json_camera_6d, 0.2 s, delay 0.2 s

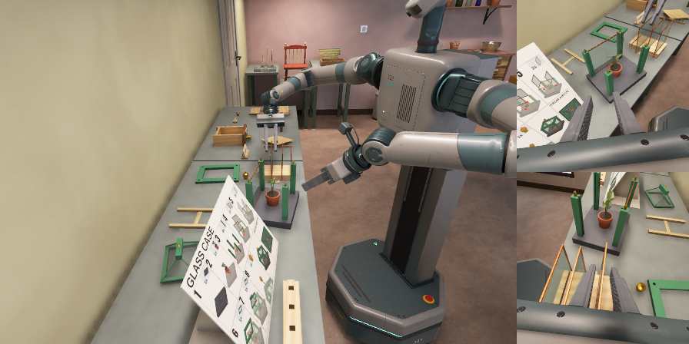R 57 -104 1373, 0 96 -29, -100 3 9, 28. L 161 33 914, -47 36 81, 73 -35 58, 40. Base. Camera 724, -4 -87 -49
{"right": {"position": [0.057, -0.104, 1.373], "rotation": [-0.090, -0.289, -0.953, -0.996, 0.028, 0.086], "gripper": 0.028}, "left": {"position": [0.161, 0.033, 0.914], "rotation": [-0.492, -0.865, 0.093, 0.731, -0.352, 0.585], "gripper": 0.040}, "base": [0.000, 0.000, 0.000]}

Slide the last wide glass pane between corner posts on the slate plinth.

{"right": {"position": [0.059, -0.089, 1.382], "rotation": [-0.091, -0.289, -0.953, -0.996, 0.027, 0.087], "gripper": 0.028}, "left": {"position": [0.161, 0.033, 0.914], "rotation": [-0.492, -0.866, 0.093, 0.731, -0.352, 0.585], "gripper": 0.040}, "base": [0.000, 0.000, 0.000]}
